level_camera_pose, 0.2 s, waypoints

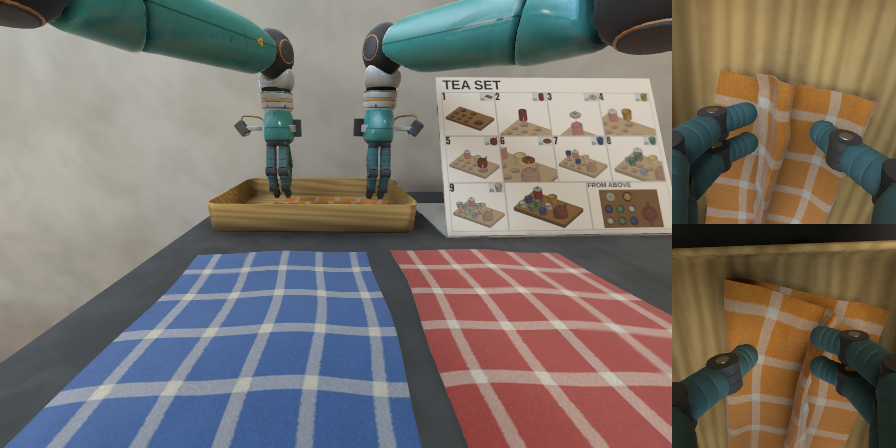R 79 113 470, -1 100 6, 1 6 -100, 36, tips 0 -27 146, 12 26 147, -12 26 147. L -110 114 476, 0 100 0, -1 0 100, 36, tips 0 27 145, 12 -26 146, -12 -26 146. Base. Head 0 23. Camera 974, 0 39 92, 100 0 0
R520528368499600506501506400036t500500500i500500500m500500500 L472528369500600500499500600036t500500500i500500500m500500500 B500500500 E500500

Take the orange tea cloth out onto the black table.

R520529368499600505501505400025t500506500i500494500m500495500 L473528370500600501499499600029t500496500i500504500m500504500
